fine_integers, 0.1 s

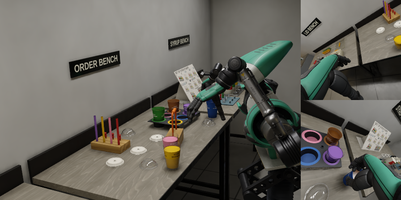R 310 -654 184, 0 0 -100, 52 -86 0, 26, tips 16 38 123, 20 80 127, 4 77 125, -13 89 121, -27 89 109. L 342 386 366, 0 0 -100, -100 0 0, 96, tips 15 12 123, 21 -106 124, 4 -106 125, -13 -107 122, -28 -104 102. Base. Camera 378 1559 751, 14 -96 -26, -99 -13 -5
30952,-65382,18368,30255,8396,5,2578,1587,3772,12292,2023,8009,12733,439,7692,12512,-1264,8927,12142,-2738,8896,10906,34193,38616,36620,22202,-22204,9,9600,1506,1199,12309,2111,-10566,12423,396,-10620,12530,-1256,-10690,12154,-2812,-10442,10219,0,0,0

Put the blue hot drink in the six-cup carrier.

30877,-65513,18293,30292,8403,51,3365,1539,3417,12452,2074,8975,12587,439,7359,12562,-1264,8424,12142,-2743,8430,10891,34130,38566,36631,22207,-22207,8,9600,1506,1200,12308,2111,-10566,12423,396,-10620,12530,-1256,-10690,12154,-2812,-10442,10219,-7,9,2
